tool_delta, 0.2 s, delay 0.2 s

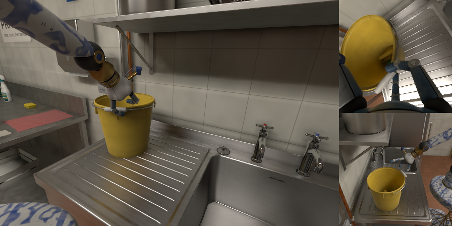R -136 181 604, 29 70 66, 15 64 -75, 106, tips 0 -112 126, -13 -7 122, -50 29 146. Camera 1356, 1 33 94, 100 -3 0

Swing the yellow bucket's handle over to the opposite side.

R492521516500500500501t500500501i501500501m498500500
